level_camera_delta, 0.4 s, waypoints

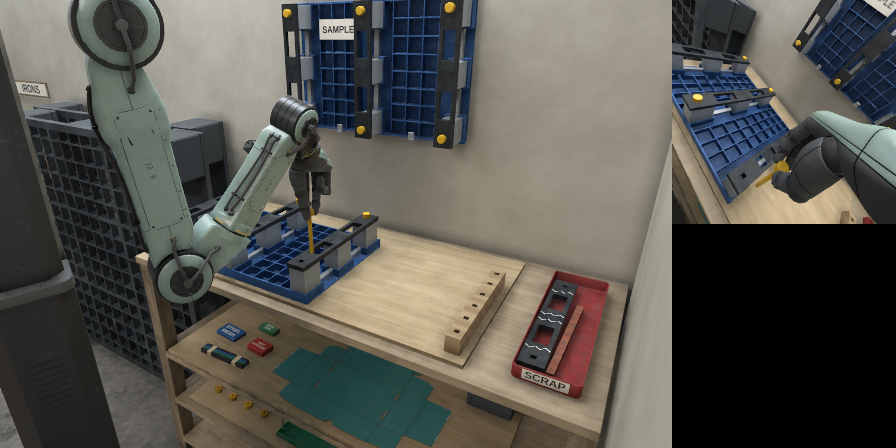R -72 398 1001, 2 100 1, 19 -1 98, 11, tips 20 41 148, 31 71 149, 9 72 149, -13 52 67. Base. Camera 1447, -1 40 92, 100 3 0

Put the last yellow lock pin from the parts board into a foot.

R474515517501488502489t501525490i498487495m499487494r500499500 B500500500
